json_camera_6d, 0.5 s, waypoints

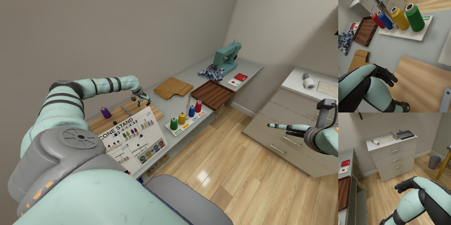R 392 55 394, -25 -8 97, 94 22 26, 81, tips 13 -10 103, 18 89 104, 3 90 105. L -180 -50 786, -33 65 68, -85 10 -51, 47, tips 12 -10 104, 17 -70 105, 3 -69 105. Base. Head 32 47. Camera 683, -2 -65 -76
{"right": {"position": [0.392, 0.055, 0.394], "rotation": [0.236, -0.972, -0.020, 0.940, 0.223, 0.258], "gripper": 0.081, "thumb": [0.013, -0.010, 0.103], "index": [0.018, 0.089, 0.104], "middle": [0.003, 0.090, 0.105]}, "left": {"position": [-0.180, -0.050, 0.786], "rotation": [0.399, 0.754, -0.522, -0.854, 0.098, -0.511], "gripper": 0.047, "thumb": [0.012, -0.010, 0.104], "index": [0.017, -0.070, 0.105], "middle": [0.003, -0.069, 0.105]}, "base": [0.000, 0.000, 0.000], "head": [0.558, 0.819]}

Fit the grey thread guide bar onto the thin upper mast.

{"right": {"position": [0.391, 0.055, 0.394], "rotation": [0.236, -0.971, -0.021, 0.940, 0.223, 0.258], "gripper": 0.081, "thumb": [0.013, -0.010, 0.103], "index": [0.018, 0.089, 0.104], "middle": [0.003, 0.090, 0.105]}, "left": {"position": [-0.300, -0.006, 0.842], "rotation": [0.718, 0.588, -0.374, -0.694, 0.556, -0.458], "gripper": 0.047, "thumb": [0.012, -0.010, 0.104], "index": [0.017, -0.069, 0.105], "middle": [0.002, -0.069, 0.105]}, "base": [0.000, 0.000, 0.000], "head": [0.558, 0.819]}
